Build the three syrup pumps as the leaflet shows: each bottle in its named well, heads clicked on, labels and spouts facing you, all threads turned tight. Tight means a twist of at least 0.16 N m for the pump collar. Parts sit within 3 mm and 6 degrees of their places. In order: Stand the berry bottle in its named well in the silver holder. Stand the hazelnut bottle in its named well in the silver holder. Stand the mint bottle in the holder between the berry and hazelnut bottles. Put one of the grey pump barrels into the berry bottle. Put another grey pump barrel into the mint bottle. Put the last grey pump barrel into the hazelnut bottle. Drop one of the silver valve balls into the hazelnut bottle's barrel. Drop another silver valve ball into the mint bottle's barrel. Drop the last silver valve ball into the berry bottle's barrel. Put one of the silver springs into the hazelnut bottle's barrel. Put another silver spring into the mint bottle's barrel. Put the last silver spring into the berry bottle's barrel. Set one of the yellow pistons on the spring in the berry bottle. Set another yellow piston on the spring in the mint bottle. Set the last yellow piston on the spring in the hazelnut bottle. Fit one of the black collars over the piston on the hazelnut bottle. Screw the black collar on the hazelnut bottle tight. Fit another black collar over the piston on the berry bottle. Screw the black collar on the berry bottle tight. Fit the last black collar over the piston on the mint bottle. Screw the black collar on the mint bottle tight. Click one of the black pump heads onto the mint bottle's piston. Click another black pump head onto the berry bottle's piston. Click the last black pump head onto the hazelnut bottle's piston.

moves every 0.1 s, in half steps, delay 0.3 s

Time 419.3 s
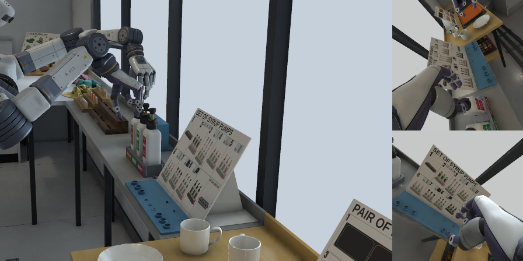C514 R454582631500600501593500538023t515520624i515573625m507543574r490540566l478539560e388577565 L449584718501600500446500584038t515479625i524426625m506426625r490460566l479461559e377547792

L457488484
L476494490
hold
hold
hold
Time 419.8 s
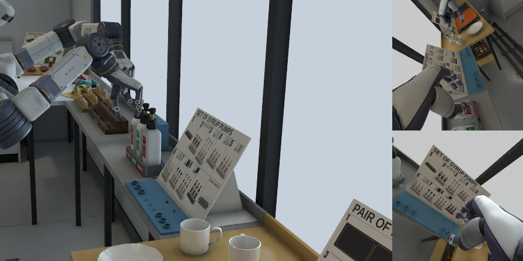C514 R453582631500600501593500538023t515520624i515573625m507543574r490540566l478539560e388577565 L433580712501600500446500584038t515479625i524426625m506426625r490460566l479461559e370539797

hold
hold
hold
hold
hold
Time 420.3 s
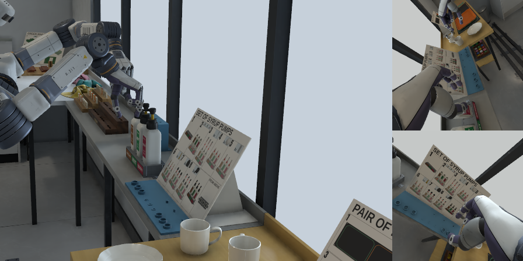C514 R454582631500600501593500538023t515520624i515573625m507543574r490540566l478539560e388577565 L432580712500600500446500584038t515479625i524426625m506426625r490460566l479461559e370539797

hold
hold
hold
hold
hold
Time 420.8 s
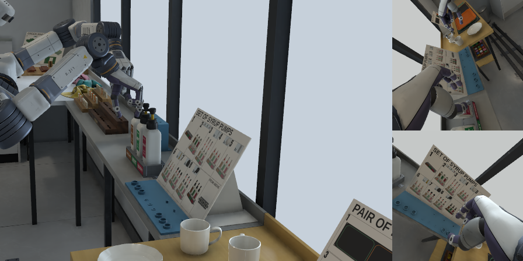C514 R454582631500600501593500538023t515520624i515573625m507543574r490540566l478539560e388577565 L432580712500600500446500584038t515479625i524426625m506426625r490460566l479461559e370539797

done
